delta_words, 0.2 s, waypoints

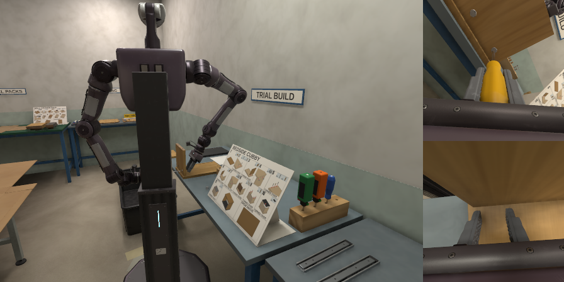R -151 512 1300, -50 84 -22, -40 0 92, 36. L -313 517 1229, 92 1 39, 23 -83 -51, 27. Base. Camera 556, 0 24 97, 100 0 0

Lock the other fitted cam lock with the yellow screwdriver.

R right 0 tipright 1 L right 0 tipnear 22 tipright 9 close 27
